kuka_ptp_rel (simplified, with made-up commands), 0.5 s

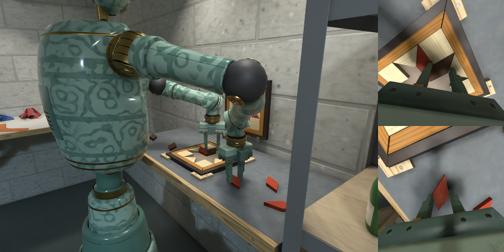R joints 66 71 -99 116 -137 75 -52, 331 -346 881, 0 0 -100, 99 -11 0, 38. L joints 68 -11 -91 56 96 -96 -37, 438 -101 893, -1 0 -100, 71 -71 -1, 42. Torso joints 413. Base. Camera -226 -869 1275, 55 79 -26, 81 -58 -2

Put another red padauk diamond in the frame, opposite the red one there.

R: PTP_REL {A1 1.31, A2 1.09, A3 0.51, A4 1.61, A5 0.44, A6 1.86, A7 -0.86}
R: GRIP(35.6)
L: PTP_REL {A1 0.72, A2 1.05, A3 0.15, A4 2.37, A5 0.87, A6 -1.13, A7 1.55}
